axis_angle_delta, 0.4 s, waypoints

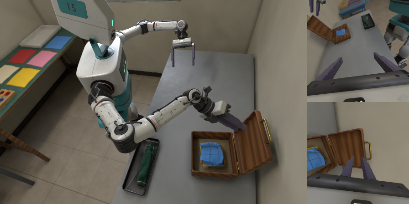R 658 -411 330, 75 -28 -60, 49 -38 79, 31. L 492 162 228, -10 -76 -64, -94 29 -20, 126. Base. Camera 380 -800 1052, -9 63 -77, 99 -3 -15

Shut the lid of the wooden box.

right position: 5.8 -1.6 2.7; rotation: -0.54 -0.39 0.75 21.5; gripper: 2.8
left position: 0.0 0.0 0.0
base: 0.0 0.0 0.0
